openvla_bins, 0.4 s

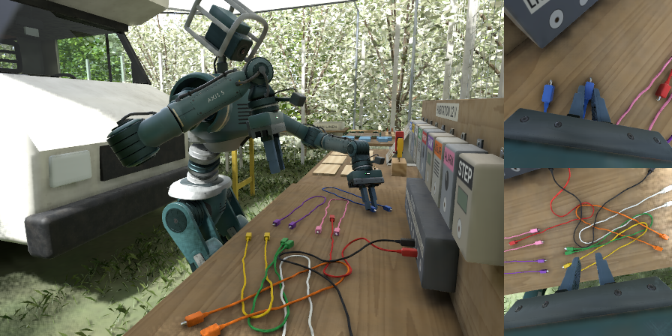R 56 -4 773, 22 97 11, -34 18 -92, 28. L 401 128 1155, 11 94 -33, -98 5 -18, 14. Base. Camera 368, -2 -98 -18

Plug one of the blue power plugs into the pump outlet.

128 128 128 128 128 128 64 123 87 103 127 78 119 0 128 128 128
